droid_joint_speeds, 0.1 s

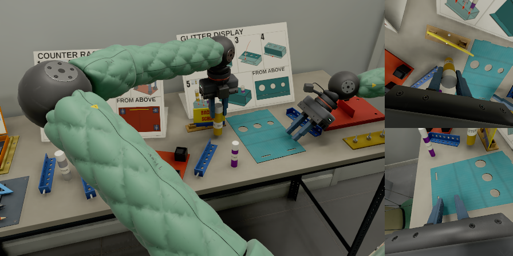R joints 113 73 -114 132 -64 43 -34, 587 -211 38, 13 70 -70, 98 -18 0, 27. L joints 118 24 -111 101 113 -77 60, 737 -22 98, 0 0 -100, -18 -98 0, 29. Torso joints 474. Camera 11 438 679, 72 -36 -60, -47 -88 -3

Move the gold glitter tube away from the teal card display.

[0.00, 0.00, 0.00, 0.00, 0.00, 0.00, 0.00, 0.76, -0.04, 0.01, -0.02, 0.01, -0.05, 0.03, 0.01, 0.76, 0.003]
